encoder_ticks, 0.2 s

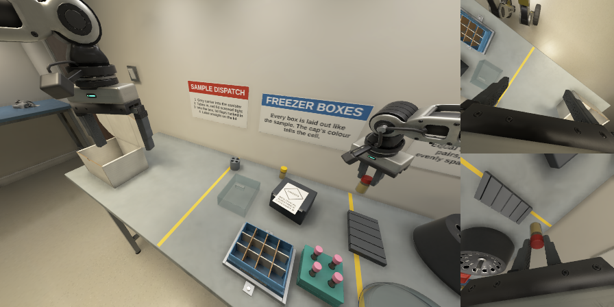R joints 114 50 -121 90 -95 80 -83, 525 -361 165, 18 -30 -94, 86 52 1, 26. L joints -28 130 42 102 125 -89 36, 402 287 312, 0 0 -100, 0 100 0, 110. Torso joints 408. Base. Camera 128 11 481, 83 10 -55, 12 -99 0
3346,2619,667,3067,966,2953,1100,26,1731,3527,2528,3209,3474,1035,2453,110,408,0,0,2048

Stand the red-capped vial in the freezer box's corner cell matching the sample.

3361,2580,693,3160,981,2998,1205,22,1731,3527,2528,3209,3474,1035,2453,110,408,0,0,2048
